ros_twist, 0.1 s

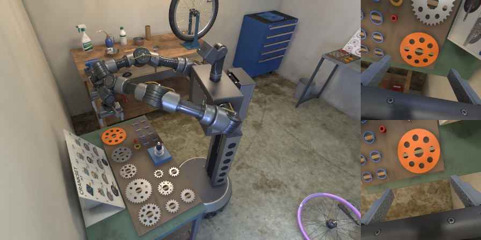R 678 -169 1069, -5 17 -98, 97 26 0, 103. L 640 -27 1069, 4 -17 -98, 97 25 0, 103. Base. Camera 526 915 1905, -22 -70 -68, -96 26 4

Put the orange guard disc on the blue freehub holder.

right_twist: {linear: {x: 0.000, y: -0.006, z: -0.131}, angular: {x: 0.00, y: 0.00, z: 0.00}}
right_gripper: {position: 0.103}
left_twist: {linear: {x: -0.006, y: -0.003, z: -0.125}, angular: {x: 0.00, y: 0.00, z: 0.00}}
left_gripper: {position: 0.103}
cmd_vel: {linear: {x: 0.000, y: 0.000}, angular: {z: 0.00}}
